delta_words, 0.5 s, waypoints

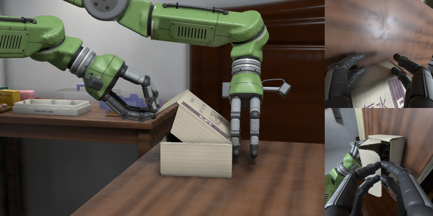R -21 162 1032, 83 56 5, -56 82 10, 0, tips 18 -1 144, 18 10 148, -18 8 146, -18 -4 146. L 164 239 1006, -7 90 -43, -15 -44 -88, 64, tips 18 40 147, 18 -40 146, -18 -41 146, -18 39 147. Base. Camera 286, 0 16 99, 100 0 0

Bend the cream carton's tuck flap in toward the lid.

R right 18 down 16 near 3 tipright 2 open 1t500487503i500503498m500506500r500492500 L left 4 down 2 tipaway 0 close 1t500500500i500500500m500503500r500502500 B500500500
